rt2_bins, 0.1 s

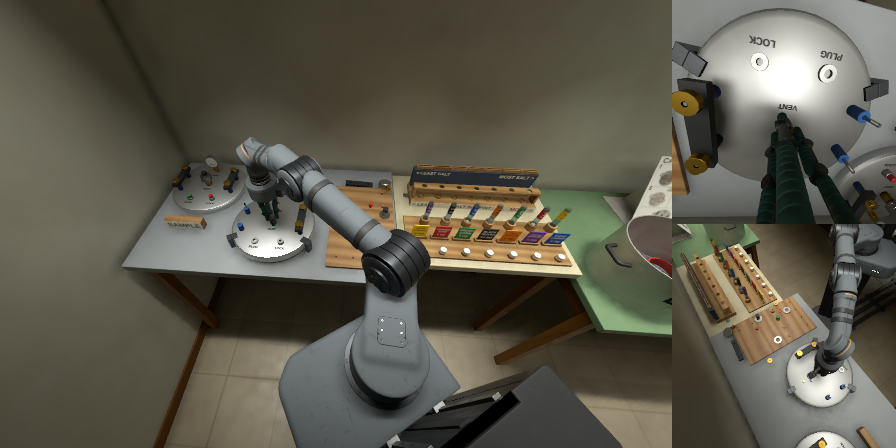R 685 46 72, 0 0 -100, -33 94 0, 25. Base. Head -28 51. Camera 7 133 832, 55 -30 -78, -47 -88 0

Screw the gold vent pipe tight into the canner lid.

0 128 128 128 128 128 128 224 128 128 128 128 128
